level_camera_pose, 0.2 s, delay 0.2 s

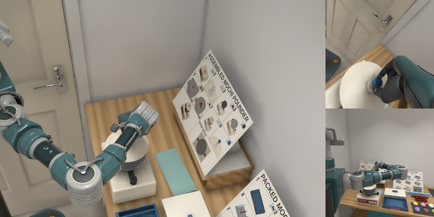R -101 1201 1037, -2 100 -1, -52 0 86, 7, tips 15 31 123, 15 63 125, 7 45 63, -10 42 56, -22 42 51. Base. Camera 1449, 2 71 70, 100 -3 0
R475800509498600499448500586007t500500500i500500500m500500500r500500500l500500500 B500500500

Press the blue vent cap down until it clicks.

R475797509498600499448500586000t505534484i507466483m500501499r500502499l501500500
